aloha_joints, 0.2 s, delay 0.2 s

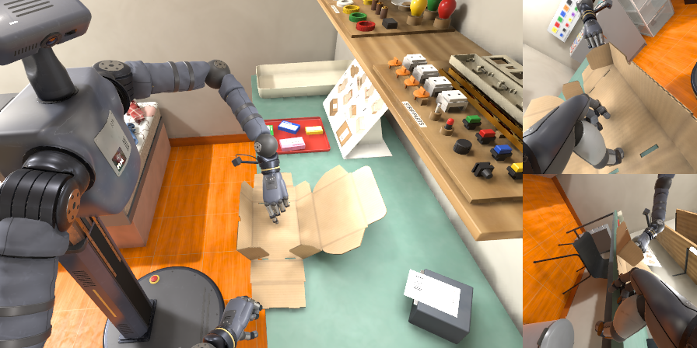R joints -17 51 -7 104 106 -43 -112, 415 -274 834, 54 19 -82, 5 97 26, 37, tips 15 11 124, 15 82 125, 6 43 75, -10 40 66, -21 39 59. L joints 76 35 -107 93 96 -30 -48, 501 49 867, 19 -1 -98, 6 100 0, 38, tips 13 -10 124, 14 -82 125, 6 -44 73, -10 -41 65, -22 -39 59. Torso joints 763. Base. Camera 449 -629 1664, 2 74 -68, 100 -6 -4
[1.324, 0.607, -1.865, 1.624, 1.676, -0.529, -0.840, 0.39, 0.013, -0.010, 0.124, 0.014, -0.082, 0.125, 0.006, -0.044, 0.073, -0.010, -0.041, 0.065, -0.022, -0.039, 0.059, -0.296, 0.893, -0.123, 1.810, 1.847, -0.746, -1.959, 0.38, 0.015, 0.011, 0.124, 0.015, 0.082, 0.125, 0.006, 0.043, 0.075, -0.010, 0.040, 0.066, -0.021, 0.039, 0.059, 0.763, 0.000, 0.000, 0.000]

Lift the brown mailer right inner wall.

[1.290, 0.599, -1.859, 1.588, 1.713, -0.537, -0.899, 0.37, 0.015, -0.013, 0.125, 0.015, -0.082, 0.125, 0.006, -0.044, 0.073, -0.010, -0.041, 0.065, -0.021, -0.039, 0.059, -0.227, 0.892, -0.081, 1.759, 2.067, -0.913, -1.921, 0.38, 0.015, 0.011, 0.124, 0.015, 0.083, 0.125, 0.006, 0.043, 0.075, -0.010, 0.040, 0.066, -0.021, 0.039, 0.060, 0.762, 0.000, 0.000, 0.000]
